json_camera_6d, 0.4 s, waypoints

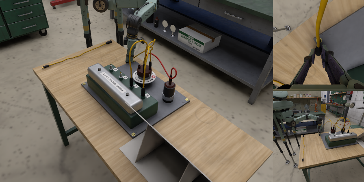R -48 -209 1463, -14 77 62, 12 64 -76, 18. Base. Camera 864, 1 -74 -67
{"arm": {"position": [-0.048, -0.209, 1.463], "rotation": [0.983, 0.034, 0.179, 0.117, 0.637, -0.762], "gripper": 0.018}, "base": [0.000, 0.000, 0.000]}

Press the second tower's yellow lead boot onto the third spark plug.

{"arm": {"position": [-0.052, -0.228, 1.440], "rotation": [0.989, 0.033, 0.143, 0.089, 0.636, -0.766], "gripper": 0.000}, "base": [0.000, 0.000, 0.000]}
